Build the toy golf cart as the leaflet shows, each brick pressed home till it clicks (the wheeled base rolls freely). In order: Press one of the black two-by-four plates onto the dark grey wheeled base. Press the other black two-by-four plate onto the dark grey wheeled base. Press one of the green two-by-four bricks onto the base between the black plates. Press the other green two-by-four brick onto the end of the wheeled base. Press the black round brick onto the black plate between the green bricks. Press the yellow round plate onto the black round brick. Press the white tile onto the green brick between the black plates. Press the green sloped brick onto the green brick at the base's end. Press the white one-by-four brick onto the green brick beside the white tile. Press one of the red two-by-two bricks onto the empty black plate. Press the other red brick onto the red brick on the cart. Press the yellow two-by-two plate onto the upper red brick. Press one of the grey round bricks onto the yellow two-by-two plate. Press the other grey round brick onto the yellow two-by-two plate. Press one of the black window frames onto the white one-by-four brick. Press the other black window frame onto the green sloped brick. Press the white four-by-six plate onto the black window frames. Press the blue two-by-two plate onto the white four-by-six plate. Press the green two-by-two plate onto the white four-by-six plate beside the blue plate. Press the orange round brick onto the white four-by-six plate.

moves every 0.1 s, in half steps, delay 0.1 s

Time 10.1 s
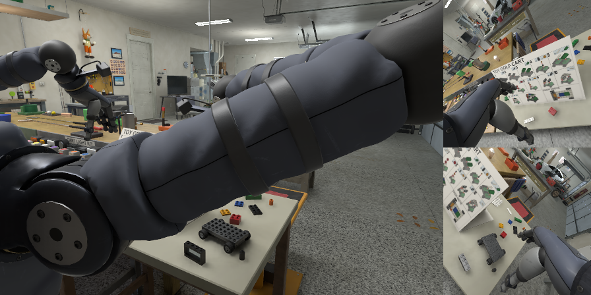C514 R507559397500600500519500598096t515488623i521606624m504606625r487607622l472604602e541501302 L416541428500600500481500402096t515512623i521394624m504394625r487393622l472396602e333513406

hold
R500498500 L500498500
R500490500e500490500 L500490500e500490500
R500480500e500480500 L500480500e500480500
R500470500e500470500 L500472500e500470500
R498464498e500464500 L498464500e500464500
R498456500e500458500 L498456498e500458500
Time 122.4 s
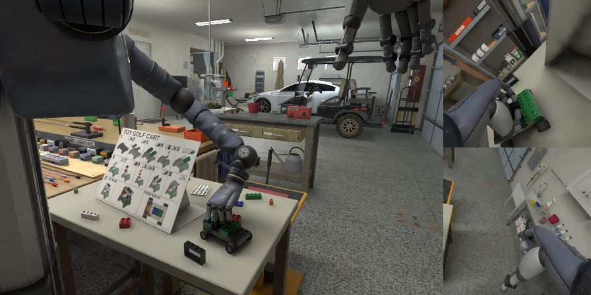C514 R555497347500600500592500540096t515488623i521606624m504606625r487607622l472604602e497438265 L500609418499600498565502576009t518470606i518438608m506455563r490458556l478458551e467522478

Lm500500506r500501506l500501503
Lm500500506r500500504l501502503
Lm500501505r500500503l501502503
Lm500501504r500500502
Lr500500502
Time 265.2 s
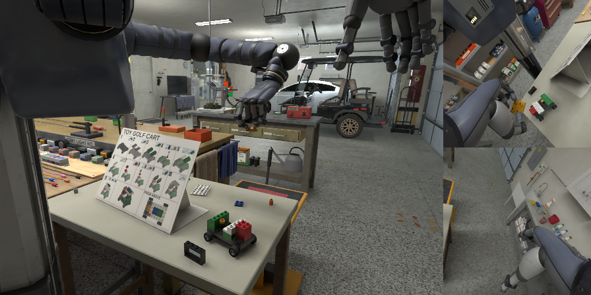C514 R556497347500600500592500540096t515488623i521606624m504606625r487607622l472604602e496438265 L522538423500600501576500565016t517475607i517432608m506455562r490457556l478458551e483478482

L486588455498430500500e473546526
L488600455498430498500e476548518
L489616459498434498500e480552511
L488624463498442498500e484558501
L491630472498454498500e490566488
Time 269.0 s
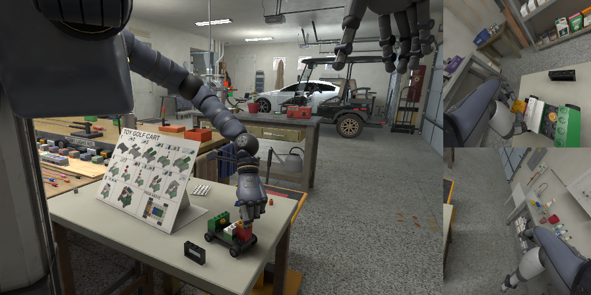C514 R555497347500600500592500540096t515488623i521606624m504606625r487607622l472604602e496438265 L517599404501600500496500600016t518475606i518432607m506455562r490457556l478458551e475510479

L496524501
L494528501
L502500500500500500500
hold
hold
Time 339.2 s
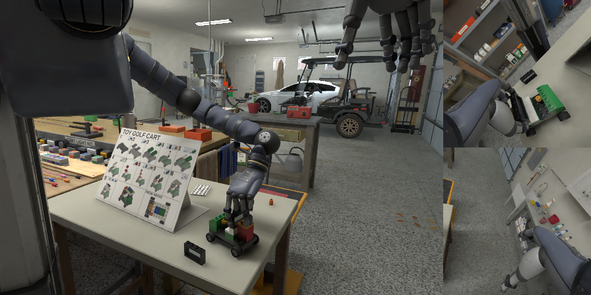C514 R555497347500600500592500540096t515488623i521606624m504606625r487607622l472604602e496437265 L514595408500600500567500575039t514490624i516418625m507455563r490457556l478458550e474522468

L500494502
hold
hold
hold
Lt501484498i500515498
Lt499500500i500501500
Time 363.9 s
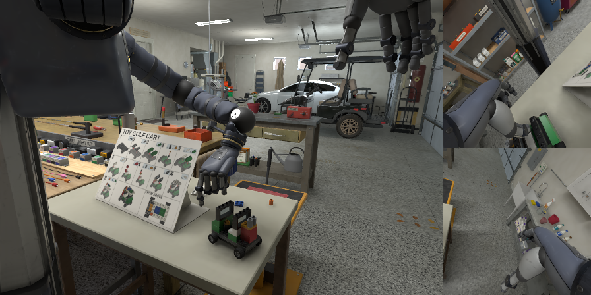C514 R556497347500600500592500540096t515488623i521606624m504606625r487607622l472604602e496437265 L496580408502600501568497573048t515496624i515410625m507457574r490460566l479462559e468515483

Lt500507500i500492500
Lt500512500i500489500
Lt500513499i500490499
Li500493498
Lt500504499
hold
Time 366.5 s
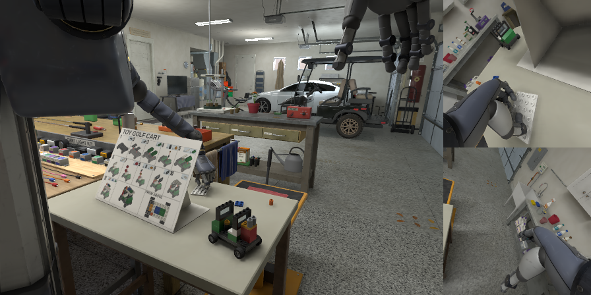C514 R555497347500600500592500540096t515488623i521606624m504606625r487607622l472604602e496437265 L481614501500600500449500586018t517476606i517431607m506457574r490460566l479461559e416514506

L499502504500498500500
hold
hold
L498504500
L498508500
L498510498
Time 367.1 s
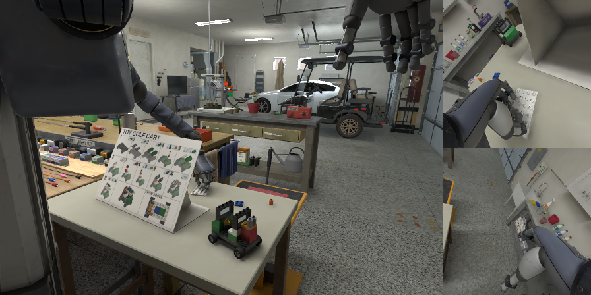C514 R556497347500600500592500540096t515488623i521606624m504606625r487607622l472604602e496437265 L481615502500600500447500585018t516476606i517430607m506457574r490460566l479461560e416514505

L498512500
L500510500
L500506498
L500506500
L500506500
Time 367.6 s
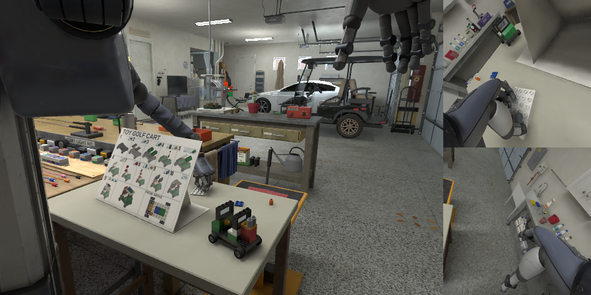C514 R556497347500600500592500540096t515488623i521606624m504606625r487607622l472604602e496437265 L481617502500600500447500585018t516476606i517430607m506457574r490460566l479461560e417516504

L498506500
Lt500501501i499499501
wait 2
Lt501496501i500504501
hold
Lt501496500i501505500
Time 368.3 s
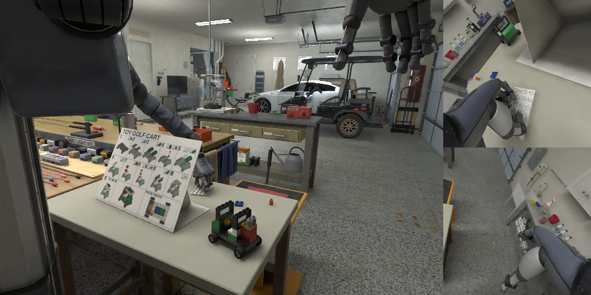C514 R555497347500600500592500540096t515488623i521606624m504606625r487607622l472604602e496437265 L481618502500600500447500585018t516476606i517431608m506457574r490460566l479461560e417516504

Lt500501500i500501499
Lt501497499i501505498m500500499r500500499l500500499
Lt500493498i501508497m500500497r500500497l500500497
Lt501490497i502509496l501500497
Lt501491497i502510496m500500497r500500497
Lt501490497m500500497r500500497l501499498
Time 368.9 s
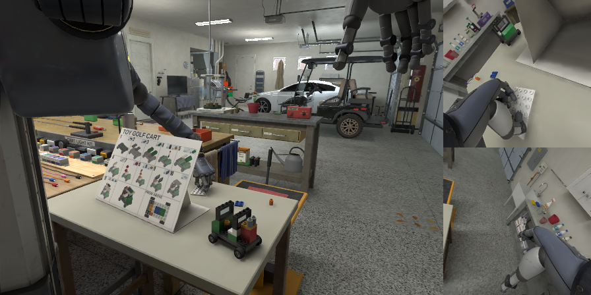C514 R555497347500600500592500540096t515488623i521606624m504606625r487607622l472604602e496437265 L481618502500600500447500585015t517475606i517433608m506457572r490460564l479461557e417516504

Lm500500497r500500497l500500498
Lm500500497r500500497l500500498
Lm500500497r500500497l500500498
hold
Lm500500497r500499498l500499498
L498504500
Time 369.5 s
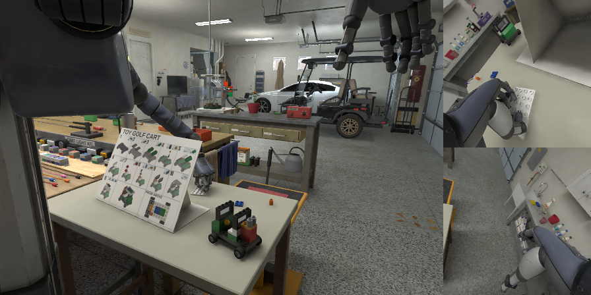C514 R555497347500600500592500540096t515488623i521606624m504606625r487607622l472604602e496437265 L481618502500600500447500585015t517475606i518433608m506457567r490460559l479460554e417516504

L498502500
L498500500m500499498r500499499l500499499
hold
L498498500
L498496500i501511495m500499500r499499499
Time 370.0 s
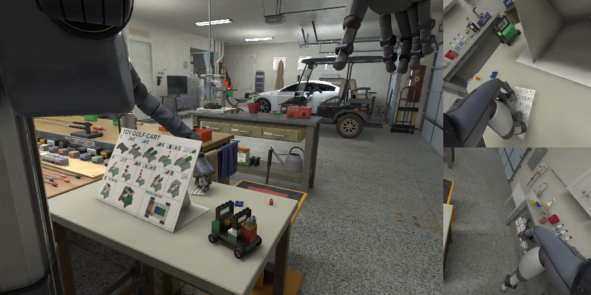C514 R556497347500600500592500540096t515488623i521606624m504606625r487607622l472604602e496437265 L481617502500600500447500585016t517475607i518433608m506456563r490459557l478458552e417516504

L500492500
L502488500
L502486500
L500488498
hold
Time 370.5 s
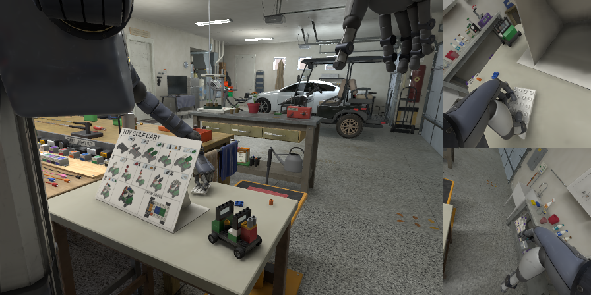C514 R556497347500600500592500540096t515488623i521606624m504606625r487607622l472604602e496437265 L481615502500600500447500585016t517475607i517433608m506455563r490458556l478458551e416515505

hold
hold
L500496498500504500500
L503490492500510500500
L509484481500518500500
L516480466500528502500
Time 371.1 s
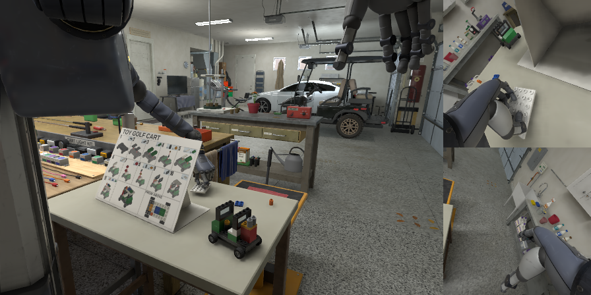C514 R556497347500600500592500540096t515488623i521606624m504606625r487607622l472604602e496437265 L481613501500600500450500587016t517475607i517433608m506455563r490458556l478458551e416514506

L529470440500544502500e538490503
L541460418500560500500e555490501
L549454405500566500500
L552452401502566502500
L554452400500566502500
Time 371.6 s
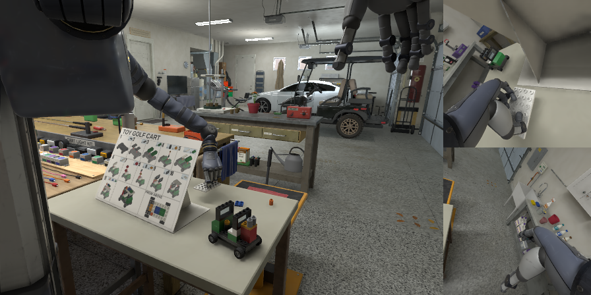C514 R555497347500600500592500540096t515488623i521606624m504606625r487607622l472604602e496437265 L490604484500600500493500600016t517475607i517433608m506455563r490458556l478458551e427512506

L552452399500568500500e595500470
L548454399500568500500e596496462
L544456400498566500500e597496454
L538460401498566500500
L531464402498566500500
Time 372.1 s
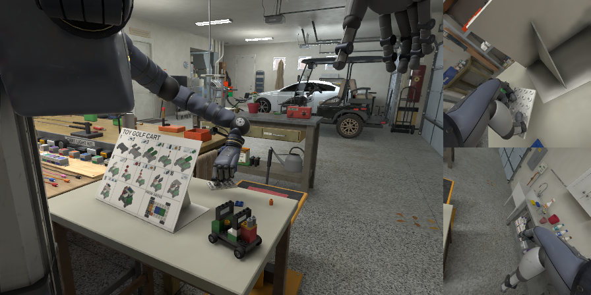C514 R556497347500600500592500540096t515488623i521606624m504606625r487607622l472604602e496437265 L503592456500600500554500584016t517475607i517433608m506455563r490458556l478458551e452512497

L521470402500566500500
L513478403500566502500
L507488400500566502500e573498419
L503498401500562500500e566498414
L498508416500552500500
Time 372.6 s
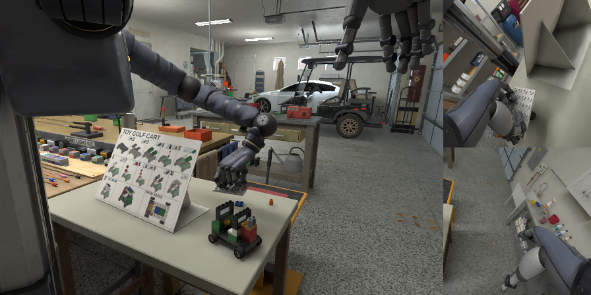C514 R556497347500600500592500540096t515488623i521606624m504606625r487607622l472604602e496437265 L509585432500600500591500541016t517475607i517433608m506455563r490458556l478458551e475512478

L497514438500538500500
L496516463500522500500
L497514481500510500500
L499512496500504500500
L498508500
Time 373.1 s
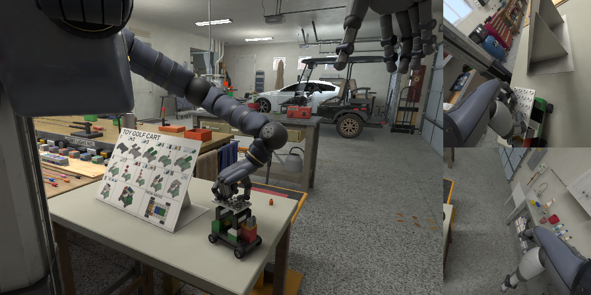C514 R556497347500600500592500540096t515488623i521606624m504606625r487607622l472604602e496437265 L509588414500600500600500504016t517475607i517433608m506455563r490458556l478458551e482514463

hold
L500500498
hold
hold
L498502500500502498500
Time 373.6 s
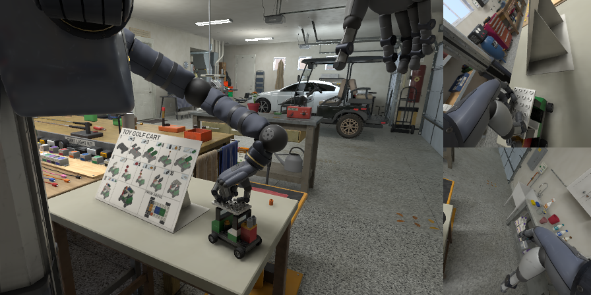C514 R556497347500600500592500540096t515488623i521606624m504606625r487607622l472604602e496437265 L509589414500600500600500504016t517475607i517433608m506455563r490458556l478458551e483514462

L498504500500504498500
L498504500
L498504498
hold
L498504498
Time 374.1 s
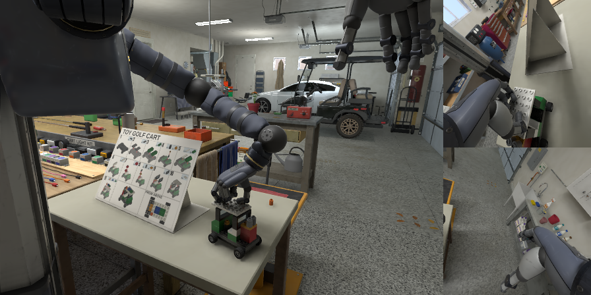C514 R556497347500600500592500540096t515488623i521606624m504606625r487607622l472604602e496437265 L509589414501600500600499502016t517475607i517433608m506455563r490458556l478458551e483514462

hold
hold
hold
L496508499
L496512499t499490496r500499499
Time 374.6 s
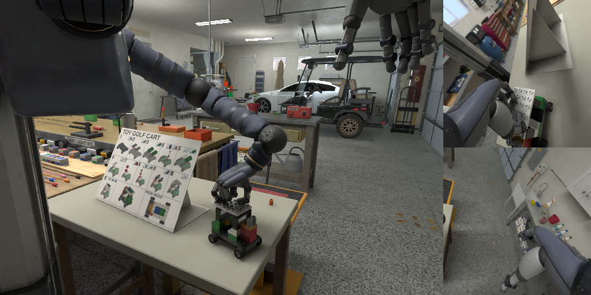C514 R556497347500600500592500540096t515488623i521606624m504606625r487607622l472604602e497437265 L509589414501600500600499502016t517475607i517433608m506455563r490458556l478458551e483514462

L496516497
L496520497
L496524497t501490497
L496526497
L494528499500500502500
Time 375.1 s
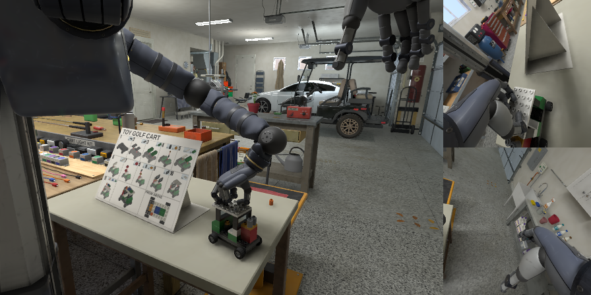C514 R555497347500600500592500540096t515488623i521606624m504606625r487607622l472604602e497437265 L509590413501600500600499502016t517475606i517433607m506455563r490457556l478458551e482515461

L494532499
L494538499
L494542499
L504502501500500500500
hold
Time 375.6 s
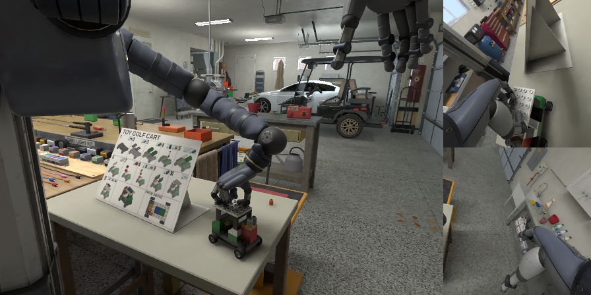C514 R555497347500600500592500540096t515488623i521606624m504606625r487607622l472604602e497437265 L509591413502600500600498501017t518475606i517433607m506455563r490457556l478458551e483515461

hold
hold
hold
hold
L500500502
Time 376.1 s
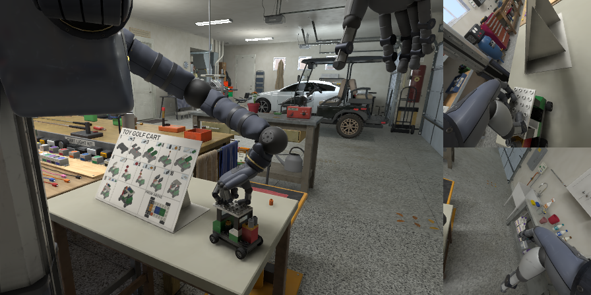C514 R555497347500600500592500540096t515488623i521606624m504606625r487607622l472604602e496437265 L509590413501600500600498501016t518475607i517433608m506455563r490457556l478458551e483515461

R502502500 L500496500
hold
hold
hold
hold
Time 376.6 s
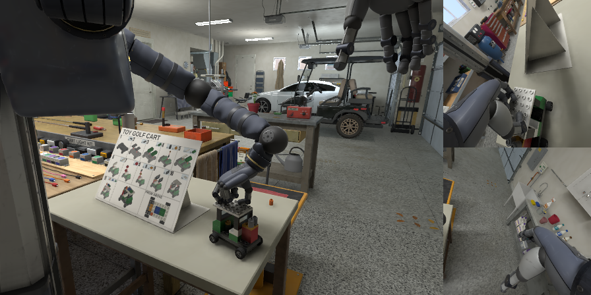C514 R556497347500600500592500540096t515488623i521606624m504606625r487607622l472604602e496437265 L509590413501600500600499501016t518475607i517433608m506455563r490457556l478458551e483515461

hold
hold
Lt500492497i501508497
Lt500497499i500503499
Lt500501500i500499500
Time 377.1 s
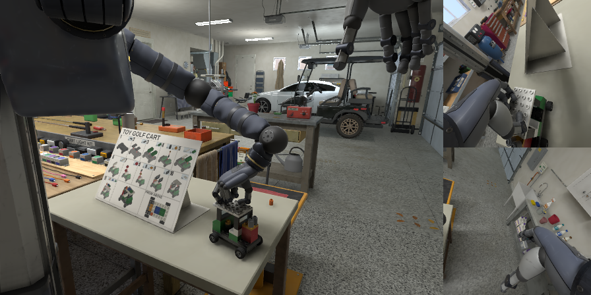C514 R556497347500600500592500540096t515488623i521606624m504606625r487607622l472604602e496437265 L509590413501600500600499502016t518475607i517433608m506455563r490457556l478458551e483515461

Lt500502500i500498500
Lt500504501i500496500
Lt500502500m500501504r500501504l501502502
Lt500500499m500500506l501502503
Lm500500506r500502507l500502506
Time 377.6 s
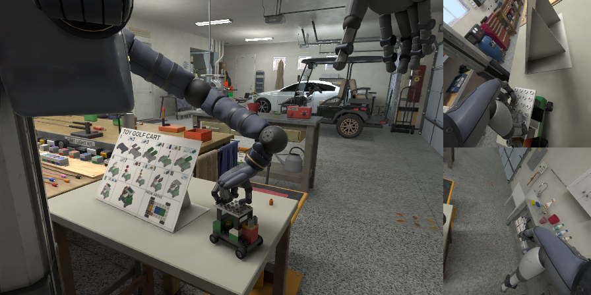C514 R556497347500600500592500540096t515488623i521606624m504606625r487607622l472604602e496437265 L509590413501600500600499502021t517478608i517430608m506456565r490458558l479460552e483515461

Li500500499m500500506
Lm500501505r500500503
Lt499499500r500500502l501500502
Lm500501502r500500502
L500498502l501500502
L500492502500498500500r500500501l500500501
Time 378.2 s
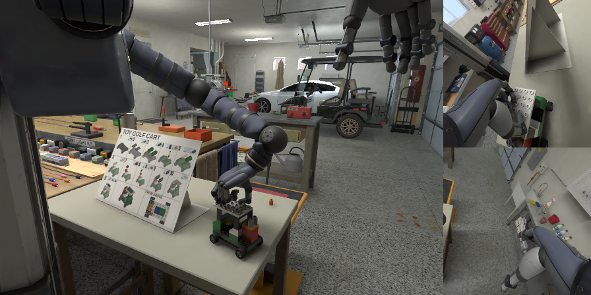C514 R556497347500600500592500540096t515488623i521606624m504606625r487607622l472604602e496437265 L509590413501600500600499502019t517477607i517430607m506456574r490460565l479461559e483515461

L501484504500494500500
L502476514500484500500
L503472527500472502500
L507474542500456502500
L509476554500442500500
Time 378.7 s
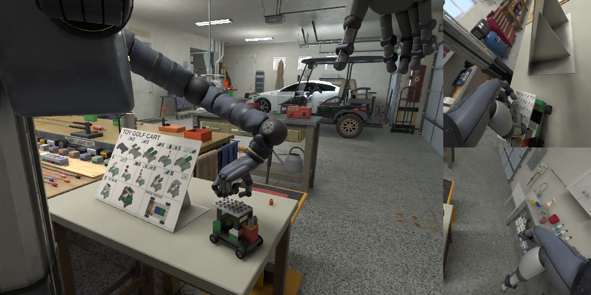C514 R556497346500600500592500540096t515488623i521606624m504606625r487607622l472604602e496437265 L510585417501600501599499514019t517477607i517430607m506457574r490459566l478461560e481513466

L509482563500436500500e459490570
L511490563498436500500e456490565
L511494563498436500500
L510498561500436500500
L512502561500438500500
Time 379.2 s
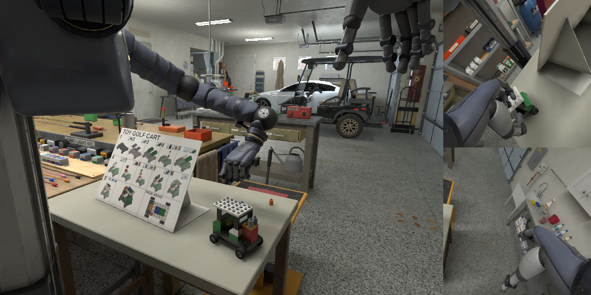C514 R556497347500600500592500540096t515488623i521606624m504606625r487607622l472604602e497437265 L513581431501600500579499562019t517477607i517430607m506457574r490459566l478461560e469511484

L511504563500438500500
L509510565500436500500
L511516563500436500500e444498539
L511522563500438500500
L511526563500438498500
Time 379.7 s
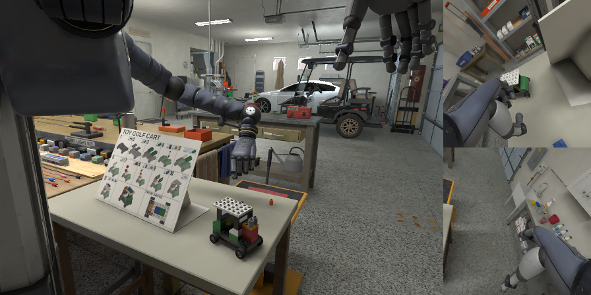C514 R555497347500600500592500540096t515488623i521606624m504606625r487607622l472604602e497437265 L516583450499600501523500597019t517477607i517430607m506457574r490459566l478461560e455512496

L510538561500436498500
L510552561500436498500
L508572556500440500500
L509590550500446500500e480532486
L506590534500462498500e496534479
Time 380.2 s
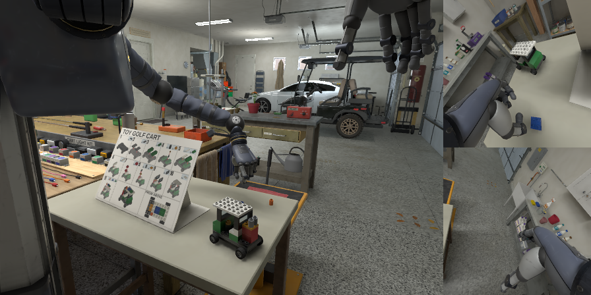C514 R555497347500600500592500540096t515488623i521606624m504606625r487607622l472604602e496437265 L519595467499600500464500593019t517477607i517430607m506457574r490459566l478461560e442516499

L503578517500480498500
L501556504500492498500
L500536500
L500518500
hold
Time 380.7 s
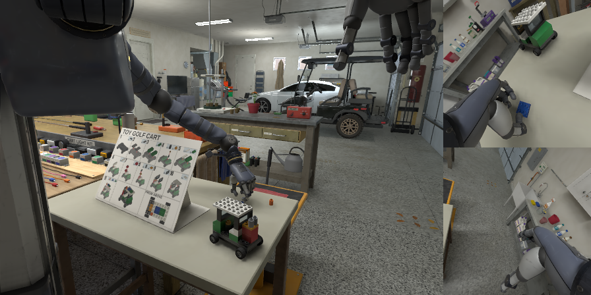C514 R556497347500600500592500540096t515488623i521606624m504606625r487607622l472604602e496437265 L520613472500600499446500584019t517477607i517430607m506457574r490459566l478461560e443524493

hold
hold
L498502500
L498506500
L496512499
L498514498
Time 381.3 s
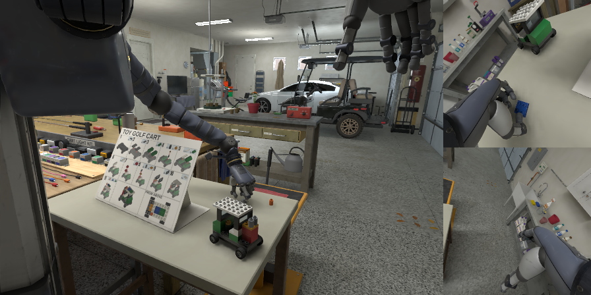C514 R556497347500600500592500540096t515488623i521606624m504606625r487607622l472604602e496437265 L519615472500600500447500585019t517477607i517430607m506457574r490459566l478461560e443525493

L498510500
L500506500
L500506500
L500506498
hold
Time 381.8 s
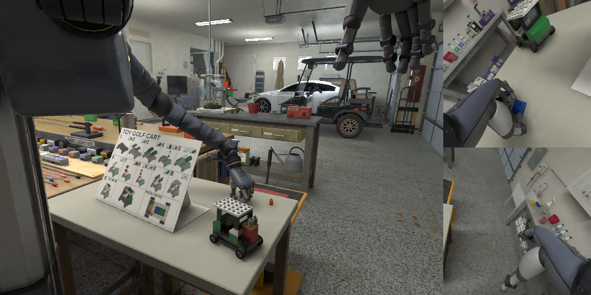C514 R556497347500600500592500540096t515488623i521606624m504606625r487607622l472604602e496437265 L519618472500600500447500585019t517477607i517430607m506457574r490459566l478461560e444526491

hold
hold
Lt501495500i500505501
hold
Li501505500
Lt500499499i500502499
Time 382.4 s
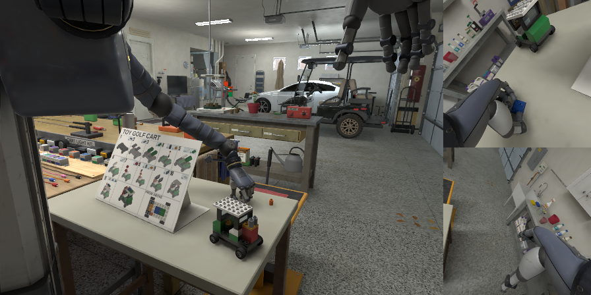C514 R555497347500600500592500540096t515488623i521606624m504606625r487607622l472604602e496437265 L519618471500600500447500585015t517475607i517432608m506457574r490459566l478461560e444527491

Lt500497498i500504498m500500498r500500499l500500498
Lm500500497r500500497
Lt501495498m500500497l501500497
Li501505498m500500497r500500497l501499498
hold
Lt500494498i501506498m500500497r500499498l500499498
hold
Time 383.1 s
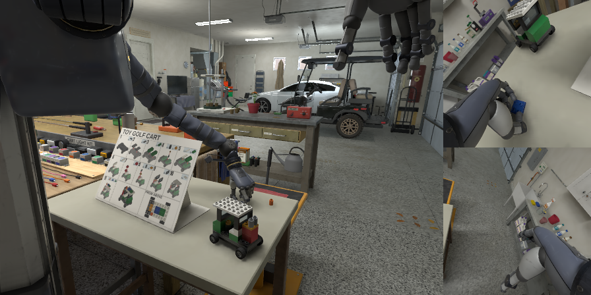C514 R555497347500600500592500540096t515488623i521606624m504606625r487607622l472604602e496437265 L519618471500600500447500585016t518475607i517433608m506457570r490459562l479460556e444527491

L500498500t500492497i501508497m500500497r500499498l500499498
L500492500
L500476500t500491497i501509497m500499498r500499497l500499498
L500458500m500499498
L499432492500502500500t500494498i501506498m500499498r500499498l500499498
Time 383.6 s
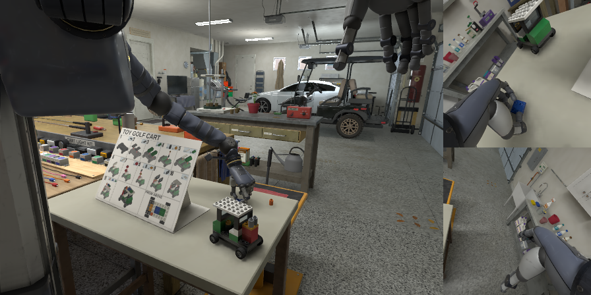C514 R556497347500600500592500540096t515488623i521606624m504606625r487607622l472604602e496437265 L519616471500600500447500585016t517475607i517433608m506456566r490458559l478459553e443525492

L499404484500504500500t500495498i501505498m500499498e482446546
L497388471500508500500
L495388457500512502500t500494497i501506497r499500499
L492400440500516502500t500493497i501507497
L491412423500520500500t500492497i501508496
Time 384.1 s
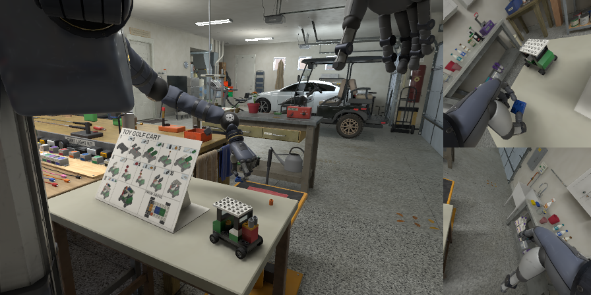C514 R555497347500600500592500540096t515488623i521606624m504606625r487607622l472604602e497437265 L518587464500600501453500588016t517475607i517432608m506455563r490457557l478458551e438513503

L490430405500524500500t500493498i501508497m500500499r500499499l500500499e526478503
L488450392500528502500t500494498i501507497e542490491
L487470386498530502500t501495498i501506498e550504478
L488490382498530502500i501505498
L490512383500530500500m500500501l501500501
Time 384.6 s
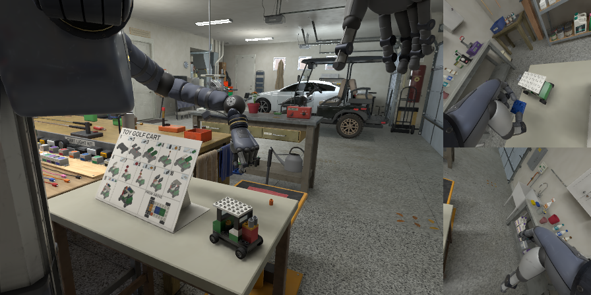C514 R556497347500600500592500540096t515488623i521606624m504606625r487607622l472604602e496437265 L515573436500600500476500597016t517475607i517433608m506455562r490457556l478458551e446508502

L489534386500530500500r500500501
L490548409500524500500
L492550442498514500500
L495544473498508500500
L497530491
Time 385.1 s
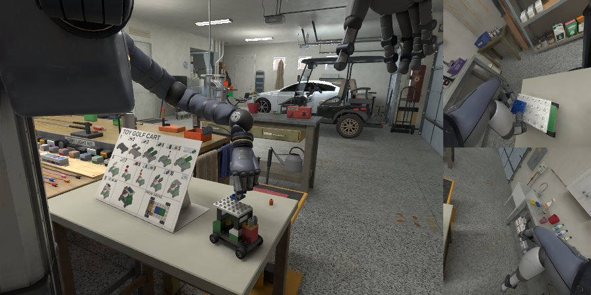C514 R556497346500600500592500540096t515488623i521606624m504606625r487607622l472604602e497437265 L513583412500600500497500600016t517475607i517433608m506455563r490457557l478458551e459517489

L498518498
L500510500
hold
hold
hold
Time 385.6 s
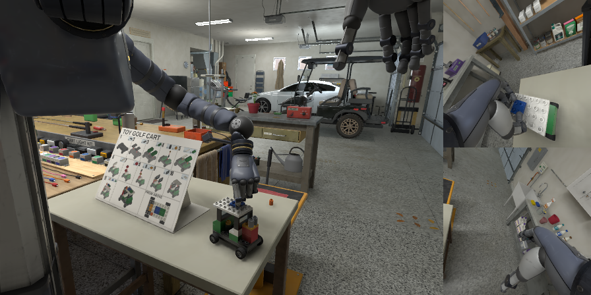C514 R556497347500600500592500540096t515488623i521606624m504606625r487607622l472604602e497437265 L513587411500600500498500600016t517475607i517433608m506455563r490457557l478458552e459520487

hold
L498500502500496502500
L496500499500494502500
L498502498
L500504498
L502504498e506496499
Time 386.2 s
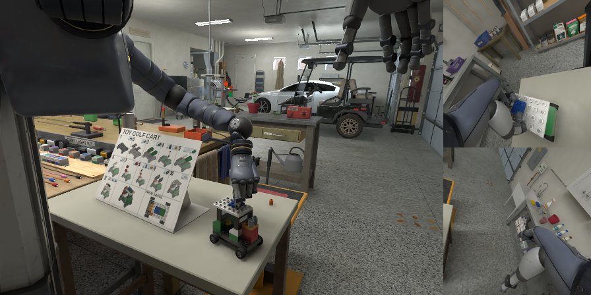C514 R556497347500600500592500540096t515488623i521606624m504606625r487607622l472604602e497437265 L512587411499600500496500600016t517475607i517433608m506455563r490457557l478458552e459520487

L502504498
hold
L500504500
Lt500496499
Lt500495498i501506497
